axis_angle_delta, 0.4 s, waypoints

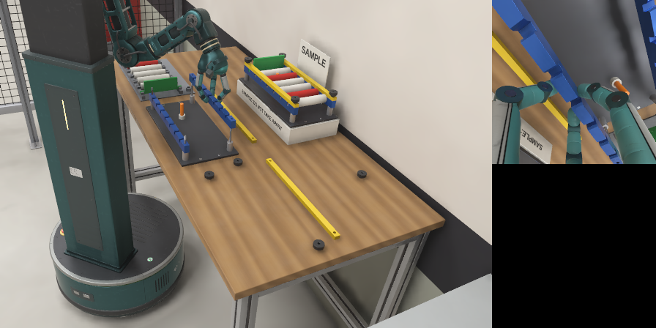R 83 -359 105, -3 4 -100, 24 97 3, 31, tips 0 -29 152, 12 7 154, -26 15 153. Base. Camera -1112 -858 756, 78 24 -57, 33 -94 7

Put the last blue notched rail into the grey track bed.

position: 0.0 0.0 -0.7; rotation: -0.82 -0.56 -0.10 0.1; gripper: 1.6; thumb: 0.0 0.5 -0.1; index: -1.3 -0.8 -0.7; middle: 0.5 -0.3 -0.2
base: 0.0 0.0 0.0
